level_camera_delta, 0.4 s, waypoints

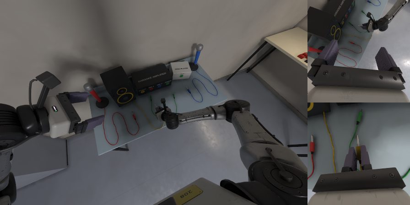R 36 682 279, -38 65 66, 87 0 50, 13. L -202 301 127, 53 67 52, 66 6 -75, 94. Camera 743, 0 90 44, 100 0 0

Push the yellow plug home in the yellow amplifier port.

R403500588501517499487
